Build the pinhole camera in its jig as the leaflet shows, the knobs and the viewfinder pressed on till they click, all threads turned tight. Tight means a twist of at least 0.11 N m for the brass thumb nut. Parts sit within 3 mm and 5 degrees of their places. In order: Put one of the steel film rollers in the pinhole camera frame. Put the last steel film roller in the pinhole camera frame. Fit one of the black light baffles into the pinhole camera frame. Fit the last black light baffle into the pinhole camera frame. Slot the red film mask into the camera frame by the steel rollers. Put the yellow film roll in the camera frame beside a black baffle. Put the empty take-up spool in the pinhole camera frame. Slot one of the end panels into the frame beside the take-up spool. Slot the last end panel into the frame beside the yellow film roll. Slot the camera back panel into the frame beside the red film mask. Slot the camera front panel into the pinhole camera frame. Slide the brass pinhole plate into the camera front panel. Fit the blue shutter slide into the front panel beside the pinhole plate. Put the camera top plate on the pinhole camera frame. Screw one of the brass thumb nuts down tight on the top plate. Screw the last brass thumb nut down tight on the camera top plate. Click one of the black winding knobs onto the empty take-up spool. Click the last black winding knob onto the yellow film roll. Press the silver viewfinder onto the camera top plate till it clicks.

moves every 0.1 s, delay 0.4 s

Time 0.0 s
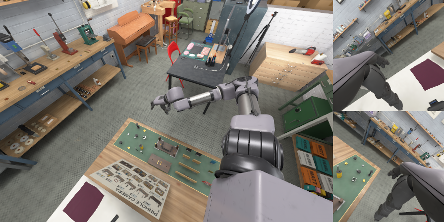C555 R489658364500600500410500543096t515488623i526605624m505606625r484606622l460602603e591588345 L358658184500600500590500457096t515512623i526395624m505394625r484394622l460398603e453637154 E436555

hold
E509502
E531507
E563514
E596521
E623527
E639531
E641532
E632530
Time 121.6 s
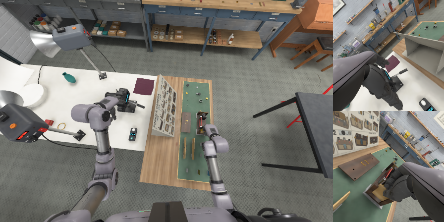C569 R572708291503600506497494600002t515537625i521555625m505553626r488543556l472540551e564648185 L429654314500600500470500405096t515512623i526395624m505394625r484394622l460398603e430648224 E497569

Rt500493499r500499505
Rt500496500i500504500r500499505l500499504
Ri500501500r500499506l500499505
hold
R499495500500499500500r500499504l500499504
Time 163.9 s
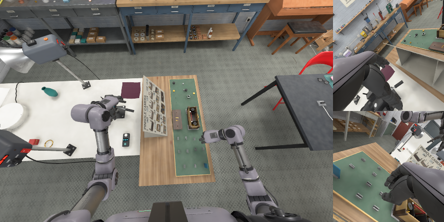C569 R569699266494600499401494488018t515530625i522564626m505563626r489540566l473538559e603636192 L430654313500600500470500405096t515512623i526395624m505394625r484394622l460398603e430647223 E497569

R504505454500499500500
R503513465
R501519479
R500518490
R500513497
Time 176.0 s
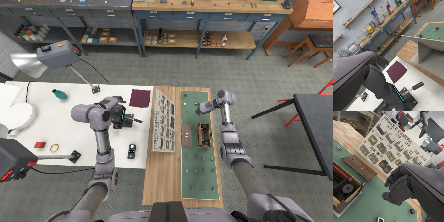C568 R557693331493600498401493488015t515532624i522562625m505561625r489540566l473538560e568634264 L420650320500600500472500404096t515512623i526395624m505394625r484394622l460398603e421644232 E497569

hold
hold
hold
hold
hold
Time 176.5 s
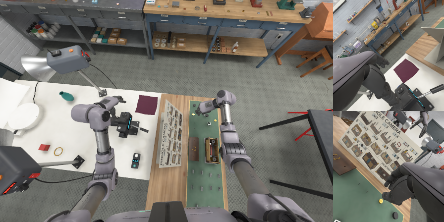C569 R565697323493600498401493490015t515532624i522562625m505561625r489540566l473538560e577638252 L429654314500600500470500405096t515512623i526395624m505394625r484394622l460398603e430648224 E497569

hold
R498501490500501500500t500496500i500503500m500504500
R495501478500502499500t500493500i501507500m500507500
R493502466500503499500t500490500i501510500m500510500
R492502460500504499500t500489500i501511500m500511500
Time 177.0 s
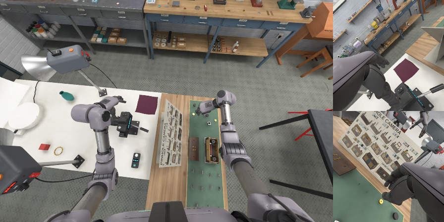C569 R566696324493600498401493489015t515532624i522562625m505561625r489540566l473538560e578637254 L429654314500600500471500404096t515512623i526395624m505394625r484394622l460398603e431647224 E497569

R491503453500505499500t500488500i501511500m500511500
R489503448500506499500t500488500i501511500m500511500
R489503448500506499500t500488500i501511500m500511500
R489503447500505499500t500488500i501511500m500512500
R489503448500505499500t500488500i501511500m500512500
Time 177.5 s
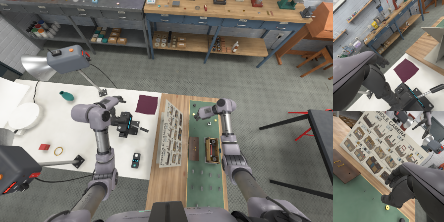C569 R563698306495600499400495495037t515521624i523573625m505573625r489540566l473538560e581646229 L430654314500600500470500405096t515512623i526395624m505394625r484394622l460398603e430648223 E497569

R489505449500505499500t500488500i501511500m500512500
R491518458500504499500t500489500i501511500m500511500
R493531468499503499500
R496536483
R499535494500501500500
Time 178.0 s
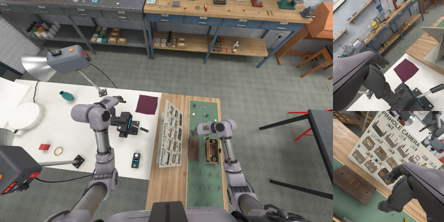C569 R557699278498600500400498506073t515503624i524590626m505591625r489540566l473538560e582648197 L430654313500600500470500405096t515512623i526395624m505394625r484394622l460398603e430648223 E497569

R500527501
R500519500
R500509500
hold
R500500500
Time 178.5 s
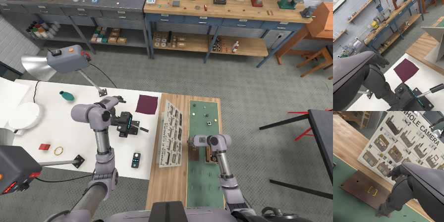C569 R555714269499600500400499509091t515494624i525599625m505600625r489540566l473538560e576647193 L429654314500600500471500404096t515512623i526395624m505394625r484394622l460398603e431647224 E497569

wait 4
R501500499
hold
hold
hold
R499509501
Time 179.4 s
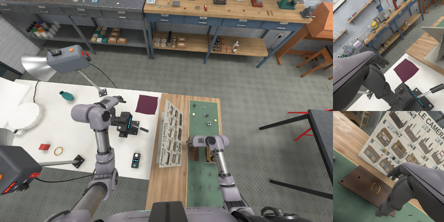C569 R555718267499600500400499510091t515494624i525599625m505600625r489540566l473538560e575648191 L430654313500600500470500405096t515512623i526395624m505394625r484394622l460398603e430648223 E497569

R499517501500499500500
R499518500
R500514500
R501508500
hold
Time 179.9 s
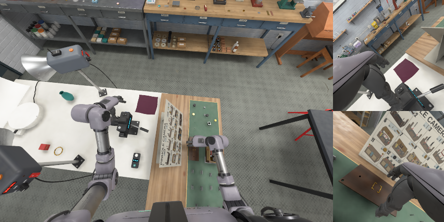C569 R555722267499600500400499509091t515494624i525599625m505600625r489540566l473538560e574649193 L430654313500600500470500405096t515512623i526395624m505394625r484394622l460398603e430648223 E497569

R500500500
hold
Rt500502500i500498500m500498500
Rt500505500i500495500m500495500
Rm500495500
Rt500504500i500496500m500495500
Rt500504500i500496500m500495500
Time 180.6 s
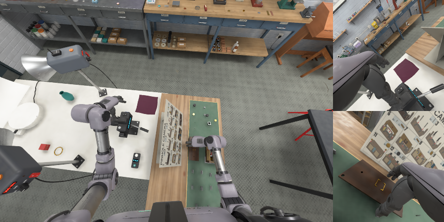C569 R555726267499600500400499509090t515494624i525599626m505600625r489540566l473538560e573649194 L430654313500600500470500405096t515512623i526395624m505394625r484394622l460398603e430648223 E497569

Rt500505500i500496500m500495500
Ri500496500m500495500
Rt500504500i500496500m500495500
Rt500502500i500499500m500499500
Rt500508500i500497500m500497500r500500499l500500499
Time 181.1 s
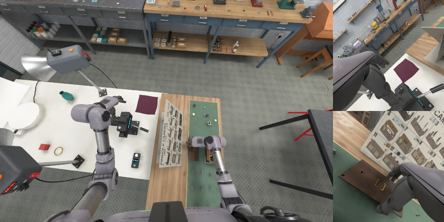C569 R555726267499600500400499509075t515501625i525592626m505592625r489540566l473538560e573649194 L430654313500600500470500405096t515512623i526395624m505394625r484394622l460398603e430648223 E497569

Rt500514501i500495501m500495500r500500497l500500497
Rt501516500i500493500m500493499
R500498500t501516500i499492500m500491499r500500497
R500490500r500500497l500500498
R500479500l500500498
R501467500r500500497l500500498
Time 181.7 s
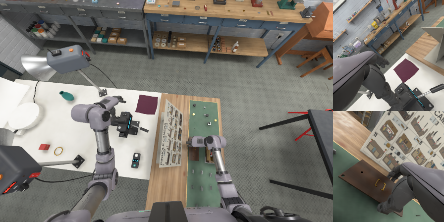C569 R555726267499600500400499509072t515504625i524590626m505590625r489540563l473538557e573649194 L430654313500600500470500405096t515512623i526395624m505394625r484394622l460398603e430648223 E497569

R503459500m500492500r500501497l500500498
R514459498499500500500
R528463497498500500500r500501498l500501498
R542479496
R550493496498500501500r500501498l500501498
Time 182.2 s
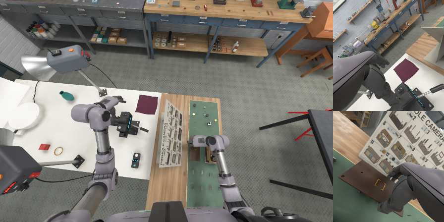C569 R555713267499600501400499509071t515504625i524590625m505590625r489540559l473538554e577647190 L430654314500600500470500405096t515512623i526395624m505394625r484394622l460398603e430648223 E497569

R548500495497500501500
R541500496
R530500497r500501499l500501499
R521500498499500500500
R511500499
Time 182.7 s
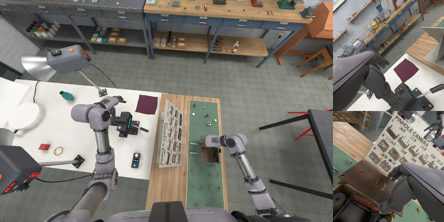C569 R576703265499600497400499509071t515504625i524590625m505590625r488542556l473539552e608633190 L430654313500600500470500405096t515512623i526395624m505394625r484394622l460398603e430648223 E497569

hold
hold
R500500500
hold
R501501499501500503500
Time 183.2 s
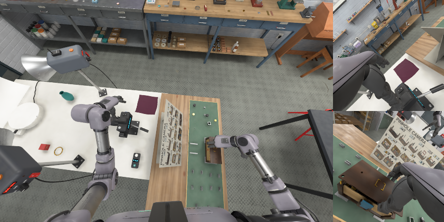C569 R586703264499600496400499509071t515504625i524590625m505590625r488543555l472540551e617626192 L430654313500600500470500405096t515512623i526395624m505394625r484394622l460398603e430648223 E497569

R502502499502500505500
R502503499
R500503500
R499503501500500501500
R500503500
R502503500
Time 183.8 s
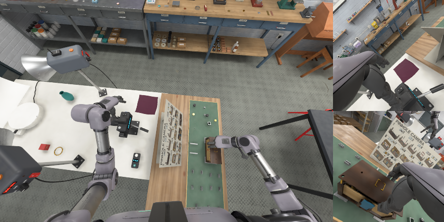C569 R587704263495600497401495509071t515504625i524590625m505590625r488543555l472540551e618625192 L430654313500600500470500405096t515512623i526395624m505394625r484394622l460398603e430648223 E497569

R503502499
R502501500500500499500
R501501500500500498500
R499502500501500497500
R499503500501500496500
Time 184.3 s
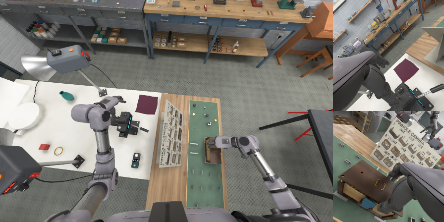C569 R587705263494600497401494509071t515504625i524590625m505590625r488543555l472540551e618625192 L430654313500600500470500405096t515512623i526395624m505394625r484394622l460398603e430648223 E497569

R499504499501500497500
R500505500
R500505500
R500505500
R500505500
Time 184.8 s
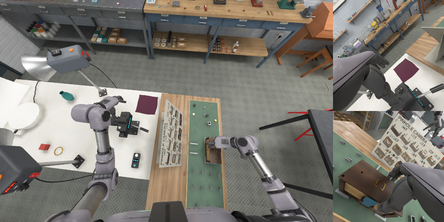C569 R587706263499600499400499509071t515504625i524590625m505590625r488543555l472540551e616627191 L430654313500600500470500405096t515512623i526395624m505394625r484394622l460398603e430648223 E497569

R500504500t502516500l500501500
hold
R500500500
hold
hold
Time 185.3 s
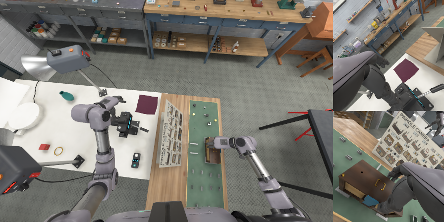C569 R587709263499600499400499509071t515503625i524590625m505590625r488543555l472540551e613629191 L430654313500600500470500405096t515512623i526395624m505394625r484394622l460398603e430648223 E497569

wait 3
Rt501513500i500494500m500493499
Rt501506500i500497500m500497500
Rt500499500i500501500m500501500
hold
Ri500501500m500501500
Rt500499500i500501500m500501500
Rt500498500i500502500m500503500
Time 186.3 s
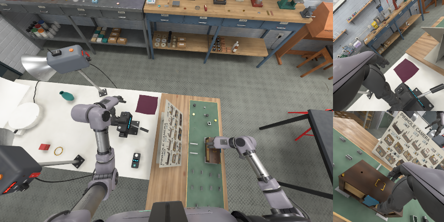C569 R587709263499600499400499509075t515501624i525592625m505591625r488543555l472541551e613629191 L430654313500600500470500405096t515512623i526395624m505394625r484394622l460398603e430648223 E497569

Rt500494500i501506500m500506500r500499502l500499502
Rm500506500r500499505l501498505
Rt500497500r500499506l501497505
R500499500r500499505l500498506
R501492500500501500500r500499505
R502483502r500499504l500500503
R505478511500505500500r500499503
R508478523500510500500r500499502
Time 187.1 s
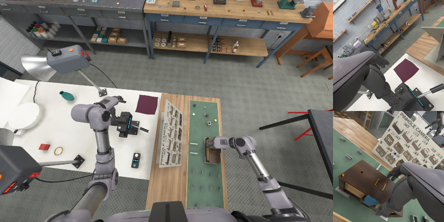C569 R587709263499600499400499509087t515496624i525597625m505598625r488542561l473538556e613629191 L430654313500600500470500405096t515512623i526395624m505394625r484394622l460398603e430648223 E497569

R512485536500515500500
R515494545500519500500
R515500549500521500500
R517500550501521499500
R517500549501521499500
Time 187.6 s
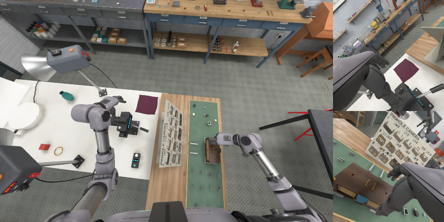C569 R591699272499600499403499523087t515496624i525597625m505598625r489540566l473538559e621623195 L430654313500600500470500405096t515512623i526395624m505394625r484394622l460398603e430648223 E497569

R517500550501522499500
R516501549501521499500
R517503549501521499500
R514515540500517499500
R509531529500513499500
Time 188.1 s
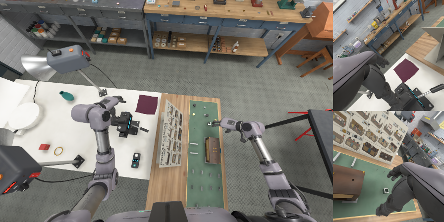C569 R600699299499600499419499558087t515496624i525597625m505598625r489540566l473538559e614631209 L430654313500600500470500405096t515512623i526395624m505394625r484394622l460398603e430648223 E497569

R504538515501507499500
R501537505
R500529500
R499521499
R500512499
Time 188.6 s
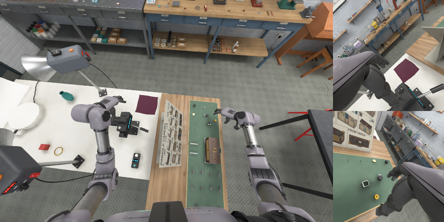C569 R606710317499600500438499578087t515496624i525597625m505598625r489540566l473538559e602638226 L429654313500600500470500405096t515512623i526395624m505394625r484394622l460398603e431648223 E497569

hold
R500501500
hold
Rt500501500i500498500m500499500
Rt500505500i499494500m500496500
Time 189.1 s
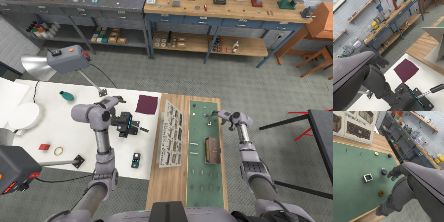C569 R606719317499600500438499578087t515496624i525597625m505598625r489540566l473538559e597639231 L430654313500600500470500405096t515512623i526395624m505394625r484394622l460398603e430648223 E497569

Rt500508500i499491500m500492500
Rt500510500i499490500m500490500
Rt500511500i499490500m500489500
Rt500511500i499489500m500489500
Rt500511500i499489500m500488500
Rt500510500i499489500m500488500
Rt500510500i500495500m500495500
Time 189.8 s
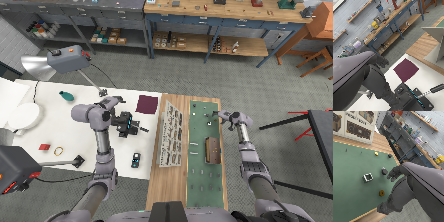C569 R606719317500600500438500578068t515505624i524587625m505589625r489540566l473538559e597639231 L430654313500600500470500405096t515512623i526395624m505394625r484394622l460398603e430648223 E497569

Rt500502500i500495500m500495500
Rt500503500i500498500m500497500
Rm500498500
Rt500507499i500497500m500497499r500501499l500500499
Rt500502500i500499500m500499500r500501500l500500501
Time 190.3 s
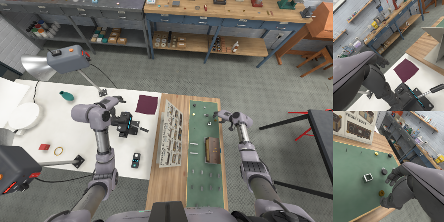C569 R606719317500600500438500578038t515520625i523573625m505574625r489540566l473538559e597639231 L430654313500600500470500405096t515512623i526395624m505394625r484394622l460398603e430648223 E497569

Ri500501500
R500507500i500501500r500500501l500500501
R500517501499500499500
R500520501
R499516501500499500500
R500510500
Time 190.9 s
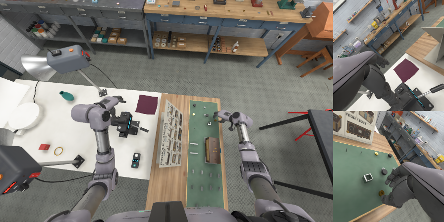C569 R606720317500600500438500578032t515524624i523571625m505571625r489541566l473538560e597639231 L430654313500600500470500405096t515512623i526395624m505394625r484394622l460398603e430648223 E497569

hold
hold
R500500499
hold
Rt500502500i500499500m500499500
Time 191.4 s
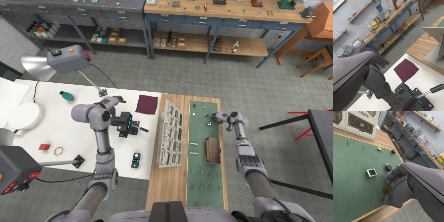C569 R606727318500600500437500578033t515523625i523571625m505571625r489540566l473538560e594639238 L430654313500600500470500405096t515512623i526395624m505394625r484394622l460398603e430648223 E497569

Rt500505500i500496500m500495500
Rt500506500i500495500
Rt500505500i500495500m500495500
Rt500505500i500495500m500495500
Rt500505500i500495500m500495500
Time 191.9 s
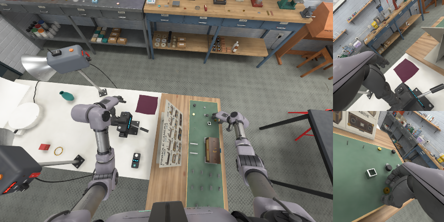C569 R606727318500600500437500578030t515525625i522570625m505569625r489540566l473538560e594639237 L430654313500600500470500405096t515512623i526395624m505394625r484394622l460398603e430648223 E497569

Ri500495500m500495500
Rt500505500i500495500m500495500
Rt500505500i500495500m500495500
Rt500501500i500500499m500494500
Rt500505498i500498499m500498499l500500499
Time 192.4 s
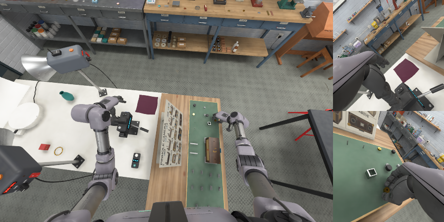C569 R606727317500600500437500578015t515532625i522562625m505561625r489540566l473538560e594639237 L430654313500600500470500405096t515512623i526395624m505394625r484394622l460398603e430648223 E497569

Rt500510497i500496499m500497498r500500498l500500498
Rt501513496i500495499m500497497r500500497l500500497
R500493500t501510497m500497498
R500483500t501509497r500500497l500500498
R501471500r500500497l500500498
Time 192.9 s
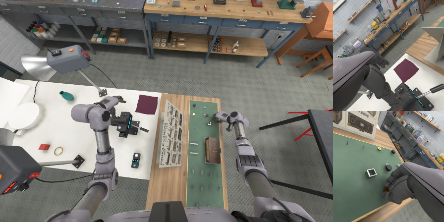C569 R606727317500600500437500578012t515533625i522560625m505558626r489540566l473538559e594639237 L430654313500600500470500405096t515512623i526395624m505394625r484394622l460398603e430648223 E497569

R501463500m500496498l500500498
R499456496500498500500i500494498r500500497l500500498
R498454490500494500500t501510497i499493498m500495498l500500498
R496467475500486501500t501511497r500501497l500501498
R494482459500478501500r500501497l500501498
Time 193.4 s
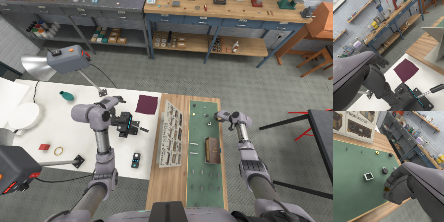C569 R606716317500600500437500578011t515534624i522560626m505559625r489540561l473538556e599639229 L430654313500600500470500405096t515512623i526395624m505394625r484394622l460398603e430648223 E497569

R492495449499473501500l500501498
R491500448499471501500r500501498l500501498
R492500449500471501500
R492501448500471501500
R492501447499471501500
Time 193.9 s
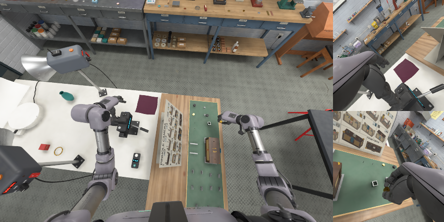C569 R603702302501600500417501556010t515534624i522560626m505558625r488541557l473539553e612633213 L430654313500600500470500405096t515512623i526395624m505394625r484394622l460398603e430648223 E497569

R492501447499471501500
R492500447499471501500
R492500448499471500500
R492501447499471500500
R492501449499472501500
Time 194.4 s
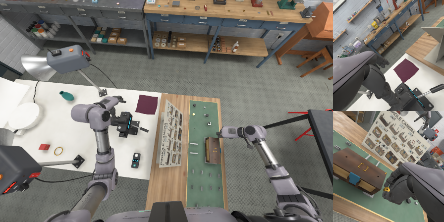C569 R599702274501600501400501507010t515534624i522560626m505558625r488542556l472539551e621624201 L430654313500600500470500405096t515512623i526395624m505394625r484394622l460398603e430648223 E497569

R493501454500474501500
R494501459500477500500
R495500465499481500500
R496500474499486500500
R498500486499491500500
